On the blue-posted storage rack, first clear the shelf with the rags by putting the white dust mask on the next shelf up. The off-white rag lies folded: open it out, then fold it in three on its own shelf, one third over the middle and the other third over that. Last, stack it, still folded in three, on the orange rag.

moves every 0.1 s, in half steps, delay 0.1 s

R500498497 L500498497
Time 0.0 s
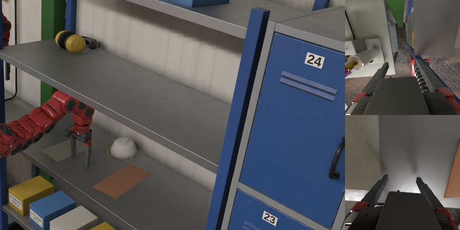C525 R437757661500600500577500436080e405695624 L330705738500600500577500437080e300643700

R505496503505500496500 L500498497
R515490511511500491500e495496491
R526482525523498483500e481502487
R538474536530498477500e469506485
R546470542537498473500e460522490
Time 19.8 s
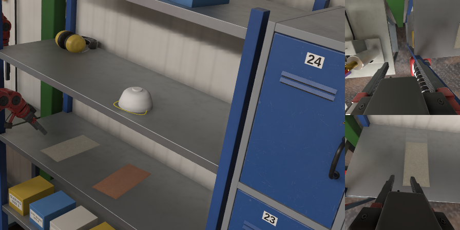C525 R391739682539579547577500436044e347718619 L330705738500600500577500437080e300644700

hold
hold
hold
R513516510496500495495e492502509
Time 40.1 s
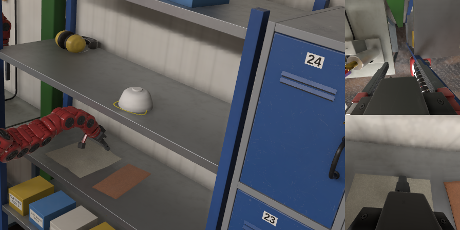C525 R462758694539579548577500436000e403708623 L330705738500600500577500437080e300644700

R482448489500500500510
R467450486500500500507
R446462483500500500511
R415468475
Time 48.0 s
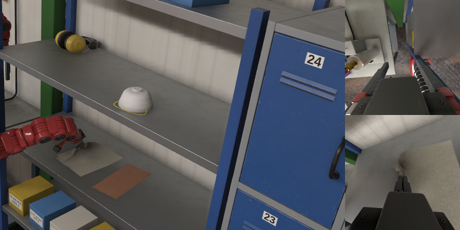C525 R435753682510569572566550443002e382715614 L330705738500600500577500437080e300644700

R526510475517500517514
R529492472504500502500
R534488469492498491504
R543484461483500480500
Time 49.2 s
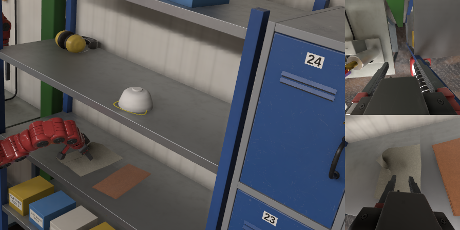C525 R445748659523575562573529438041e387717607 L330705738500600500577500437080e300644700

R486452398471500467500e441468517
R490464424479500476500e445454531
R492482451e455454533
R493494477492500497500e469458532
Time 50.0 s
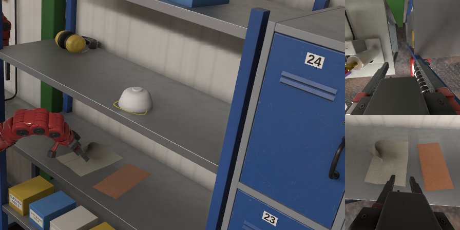C525 R443741643536579550576506436041e375708612 L330705738500600500577500437080e300644700

R495488467492500491500e473464515
R495488470
hold
hold
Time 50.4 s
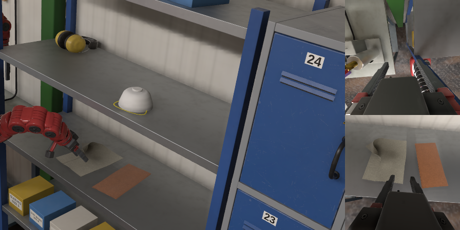C525 R442739640539579548577502436044e371703614 L330705738500600500577500437080e300644700

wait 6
R499498498
hold
hold
hold
R496500517500490500500
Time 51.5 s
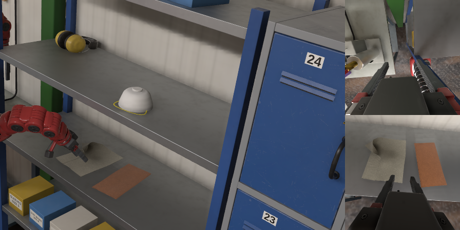C525 R442739639539579547577501436044e370702614 L330705738500600500577500437080e300644700

R494502539500480500500
R488504569500468500500e524506506
R486508588500460500500e529508506
R482508602502454499500e541512507
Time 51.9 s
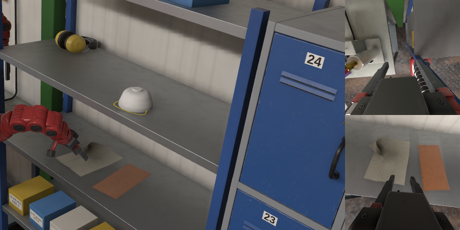C525 R441740644536579550581500441044e371702615 L330705738500600500577500437080e300644700

R480510609502450499500e551516507
R480508609502448499500e556512507
R478510609502448499500e560506509
R478508609502446499500e572506507
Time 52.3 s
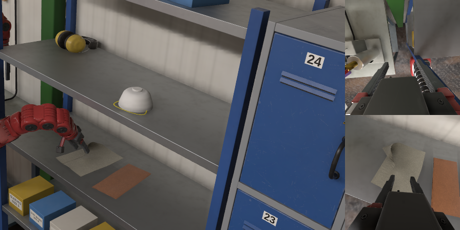C525 R439741660523579556593500462044e378704616 L330705738500600500577500437080e300644700

R479508608503448500500e580504505 Le505492503
R479508608503448500500
R479510602501450502500
R481508588501456502500
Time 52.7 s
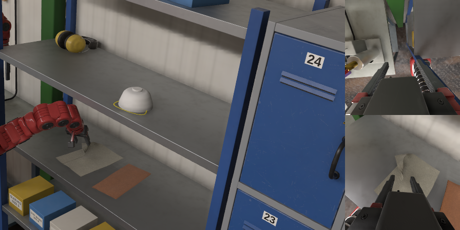C525 R436743677508579560599499488044e388705617 L330705738500600500577500437080e300643700

R483508570501464502500e583490495
R488504542503476500500e561496498
Le507504505
R497498505
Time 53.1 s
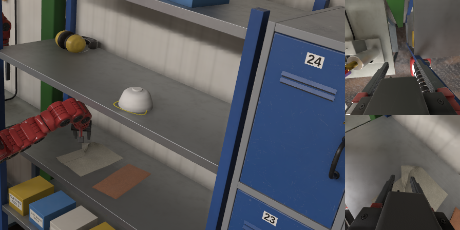C525 R433745689495580560600500509044e400703617 L330705738500600500577500437080e300643700

hold
hold
R502498499
hold
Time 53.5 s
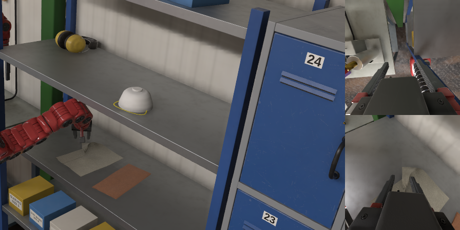C525 R433745690493579561599499512044e401703617 L331705738500600500577500437080e300644700

hold
R505508515500500497508
R509522535500500494521
R515538564501498489500
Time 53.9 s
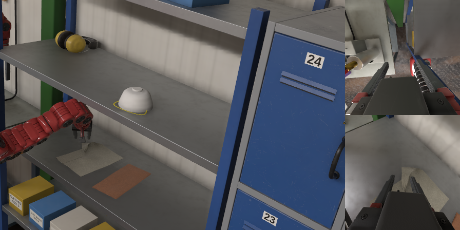C525 R434745691494579561599499512052e402703617 L330705738500600500577500437080e300644700

R518552579502498487512
R518554579504498486500
R518546564504500489500
R514538538
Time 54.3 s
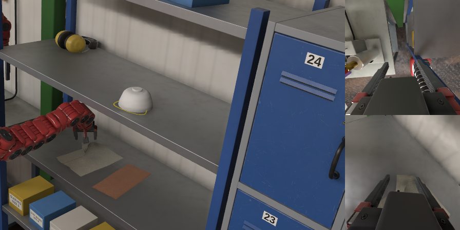C525 R436753703498579561599493513071e409701619 L330705738500600500577500437080e300644700

R510532518
R507526505
R507518499502500499500
R507510499
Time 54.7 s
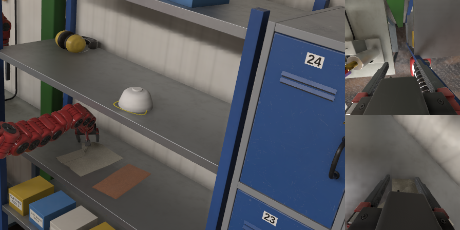C525 R438758707500579562599490513071e413699621 L330705738500600500577500437080e300644700

R511502501
R517498501
R521496500500500497494
R517492498501500489500
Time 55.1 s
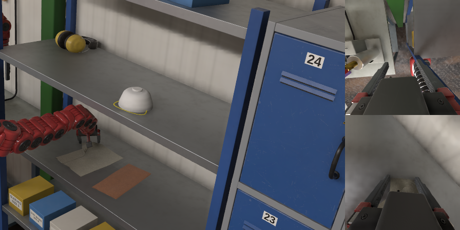C525 R440759707500578562599490513071e415698621 L330705738500600500577500437080e300644700

R509484498503500476480
R500474497504500465500
R496466498507500459484
R498460501507500462500e417536505
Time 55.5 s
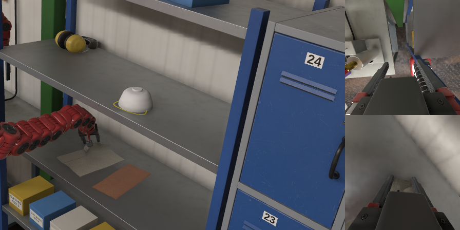C525 R441758707508577563597479513045e413699620 L331705738500600500577500437080e300644700

R499470498504502470485e425532511
R503480497501502486500
R505492496498502501493
R506508498497500521500
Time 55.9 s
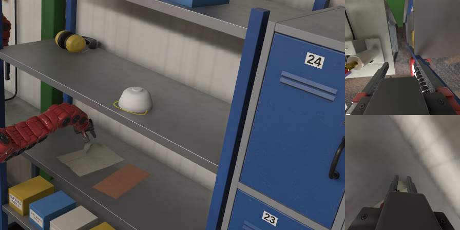C525 R441753708519574565593465513016e401704621 L330705739500600500577500437080e300644700

R506518495496500535500
R508518493494500545500
R508514491494502548484
R501500492495502541500
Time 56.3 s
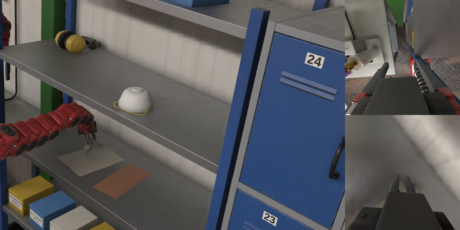C525 R442756708507578563597480514009e410700621 L331705738500600500577500437080e300644700

R492492494499502530500
R486490496
hold
R492496497500500503500
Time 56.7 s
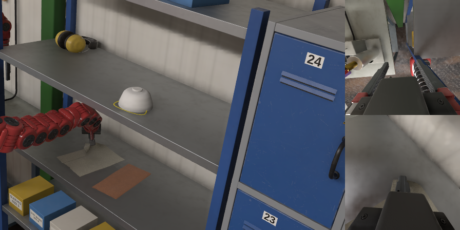C525 R441756707495579562599496513000e419695622 L331705738500600500577500437080e300644700

L500498497
L500498497
hold
R499498496
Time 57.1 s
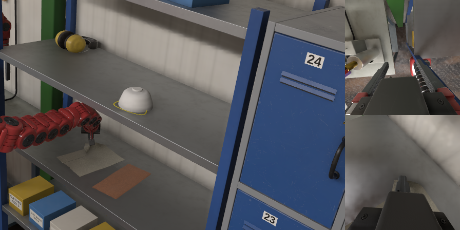C525 R441756707495579561599497513000e419695622 L331705738500600500577500437080e300644700

hold
hold
R498498494
hold
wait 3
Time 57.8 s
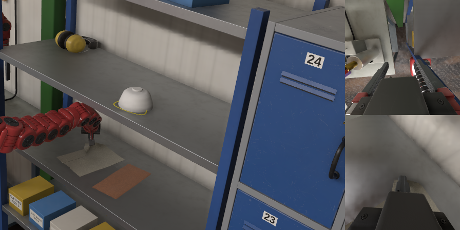C525 R441756707495579561599497513000e419695622 L331705738500600500577500437080e300644700

R496474498
R495456494500500500540
R499456472499506493540e477502480
R510472441500514487540e455526460
R512480434503516479540e428538456
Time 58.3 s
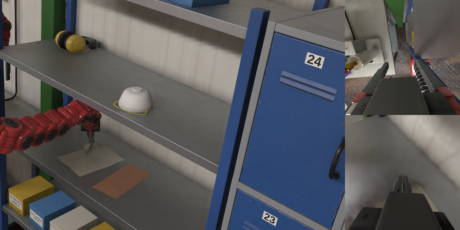C525 R440752706495579561599496513010e418694621 L331705738500600500577500437080e300644700

R500486445505514478540e407540475
R494486466505508478537e404534496
R492498478502506480500e417530511 L499498498
R494514484e442530513
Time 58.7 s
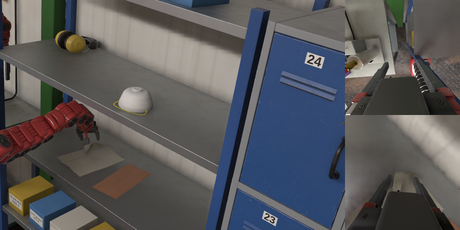C525 R441750698508578562599486506068e405700616 L330705738500600500577500437080e300644700

R498526489499502490500e464530510
R501532492499500496500e490528506
R500534494e496528501
R502532496e506526500
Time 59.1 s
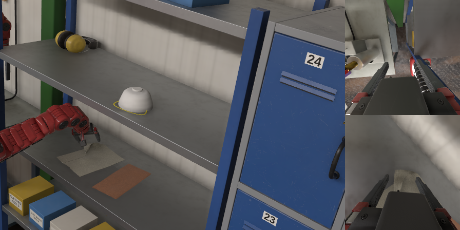C525 R441753697513577562598480504076e397705617 L331705738500600500577500437080e300644700

R503524497e508524503
R507514499e511514498
R514506498500500497500
R516496500502500490500
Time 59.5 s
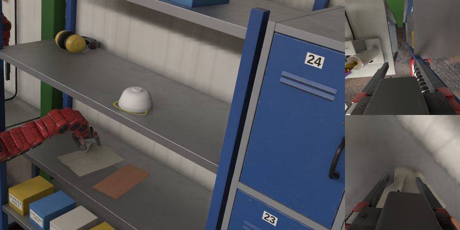C525 R441757697513577562598480504076e398708618 L330705738500600500577500437080e300644700

R514490498500500476500
R513482497503500463500e433532520
R507476499502500453500
R506472498503500448490
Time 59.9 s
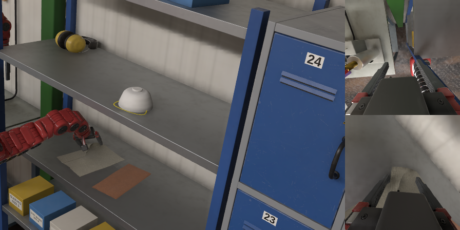C525 R443757697519576563596472505076e395710619 L331705738500600500577500437080e300644700

R502470499503502448500
R499474496502502456478
R499478496501502470500
R503482497501502486481
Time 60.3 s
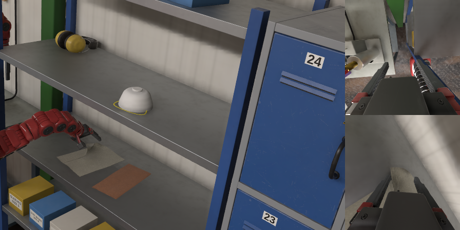C525 R444753697537568563586449504059e381715621 L330705739500600500577500437080e300643700

R506488498498500501500
R510494497500500516487
R513498497499500527500
R514506498500500534492
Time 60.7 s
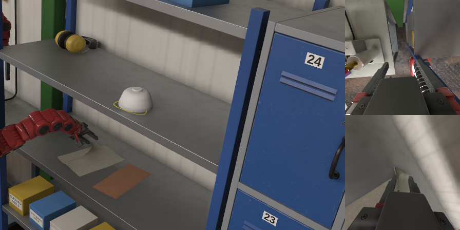C525 R444751697540566563584445504028e379715621 L330705738500600500577500437080e300643700

R513512500498500541500
R510518497498500544496
R506522495498500547500
R501518492498500544484
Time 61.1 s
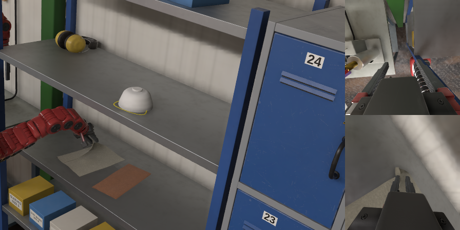C525 R446753698527573563592462504016e391711620 L330705738500600500577500437080e300643700

R489514491499500538500
R487506490499500527500
hold
hold
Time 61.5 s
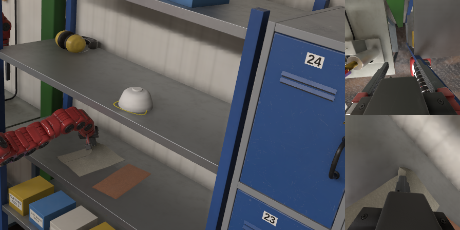C525 R446756697513578562598481504000e404707617 L331705738500600500577500437080e300643700

R496496498
hold
hold
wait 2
R498496501
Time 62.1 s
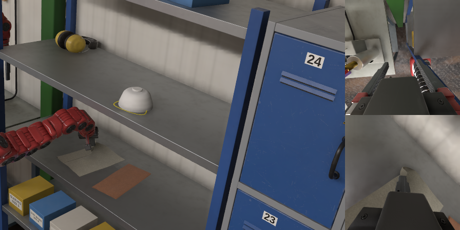C525 R445756697510578562599484504000e405707617 L331705738500600500577500437080e300643700

hold
hold
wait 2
R497476490501504502510
R494458481501510504515
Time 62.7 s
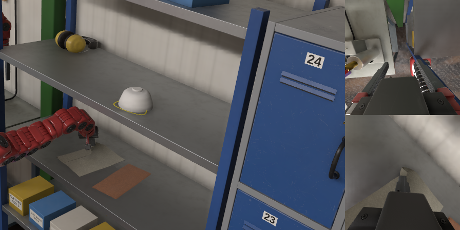C525 R445756697510578562599484504000e405707617 L330705738500600500577500437080e300643700

R490452477502522509500
R489462475502536511512
R489474475502546514500
R490478479503550516511
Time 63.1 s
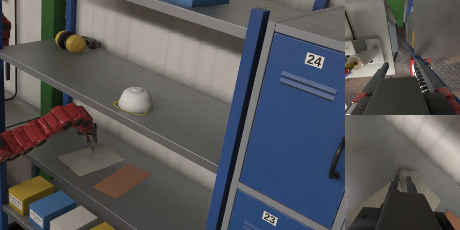C525 R444750695513578562599487496026e400706618 L330705738500600500577500437080e300643700

R490480479503552516500
R490484479503552516507
R492484481502548514500
R493486485502540511500
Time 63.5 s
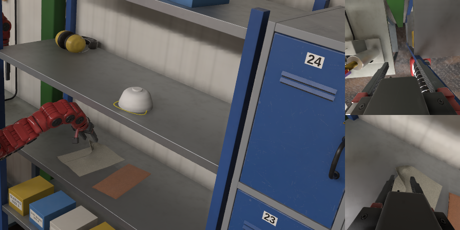C525 R443747692522578559595495471044e390707621 L330705738500600500577500437080e300643700

R497488490
R499492493
hold
R499496496500502500500
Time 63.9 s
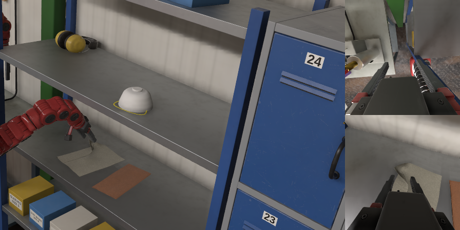C525 R442746690528579555589500455044e385706623 L330705738500600500577500437080e300643700

hold
hold
R500500500502494493500
R500502503502486487500
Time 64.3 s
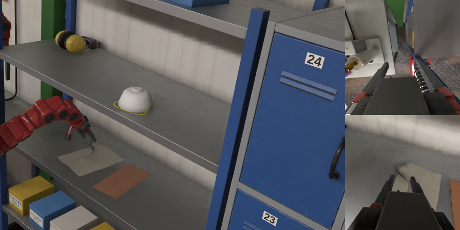C525 R442746690528579555589500454044e384706623 L330705738500600500577500437080e300643700

R498504504505476478500
R495506507506468471497
R492508507505462466500e479528484
R494510508506460464500e482528482
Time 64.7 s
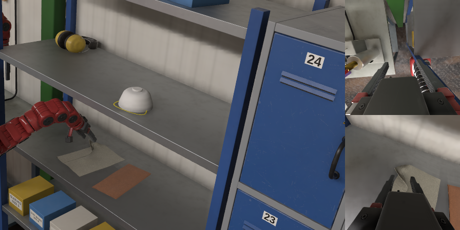C525 R441746691529575559593493463043e383708622 L330705738500600500577500437080e300643700

R497506508507460462500
R497506508507460462500
R495508507508462464500
R495506507508462464500
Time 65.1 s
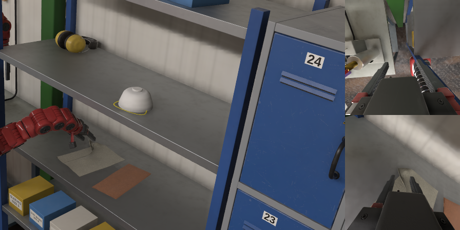C525 R440748693529568567596476482041e380713619 L330705738500600500577500437080e300643700

R494506508508462464500
R494508508508462464497
R498516520505468469500
R505524530505476478500
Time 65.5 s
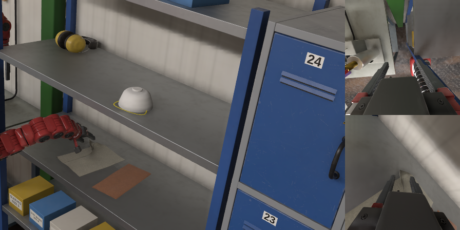C525 R440749694527560575591459500041e380718616 L330705738500600500577500437080e300643700

R508528538
R510530536502494493480
R508520528502498499500
R505510515502498499476
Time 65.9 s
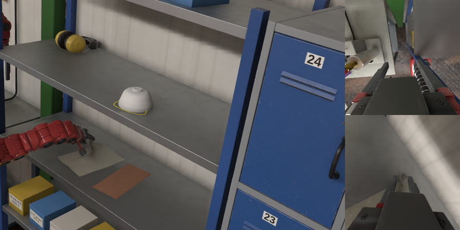C525 R441753700525556579586450508024e384721615 L330705738500600500577500437080e300643700

hold
R502496499500500500500
hold
hold
